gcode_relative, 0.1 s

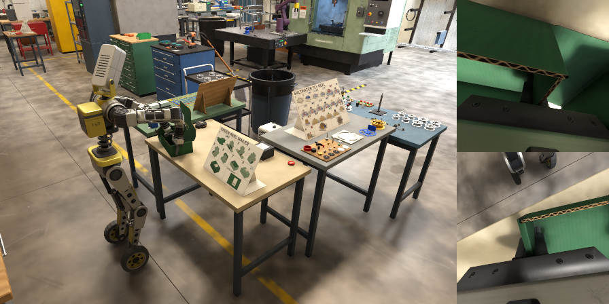R 412 -127 28, -21 3 -98, 17 99 0, 9. L 503 95 22, 33 -6 -94, 17 99 0, 3. Base. Camera -488 -1926 1120, 53 70 -48, 80 -61 0

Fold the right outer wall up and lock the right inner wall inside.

T1 G91 G1 X0.0 Y0.0 Z-5.0 A0.0 B0.0 C0.0 S7.8
T2 G91 G1 X0.0 Y0.0 Z0.0 A0.0 B0.0 C0.0 S0.0
